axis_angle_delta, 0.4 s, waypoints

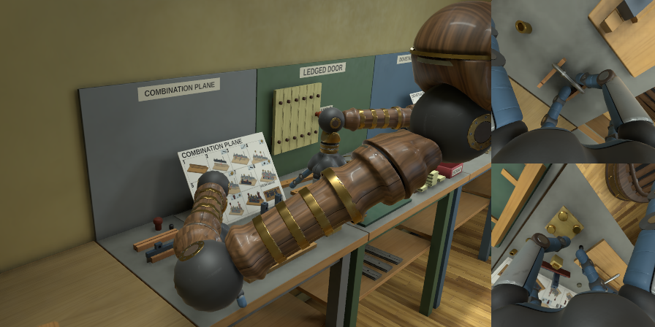R 671 -115 114, 0 0 -100, -13 99 0, 22, tips 0 -21 179, 146 0 157, 0 21 179, -146 0 157. L 632 375 31, 14 1 -99, 12 -99 0, 22, tips 0 21 179, 146 0 157, 0 -21 179, -146 0 157. Base. Camera -265 896 728, 76 -55 -33, -58 -81 1

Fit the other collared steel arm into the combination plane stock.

right position: -0.1 0.0 0.0; rotation: 0.04 -0.94 -0.34 0.4; gripper: 2.3; thumb: 0.0 -0.2 0.1; index: -0.1 0.0 0.1; middle: 0.0 0.2 0.1; ring: 0.1 0.0 0.1
left position: 0.1 0.0 -0.6; rotation: 0.87 0.10 0.48 0.2; gripper: 2.1; thumb: 0.0 0.0 0.0; index: 0.0 0.0 0.0; middle: 0.0 0.0 0.0; ring: 0.0 0.0 0.0
base: 0.1 0.0 0.0
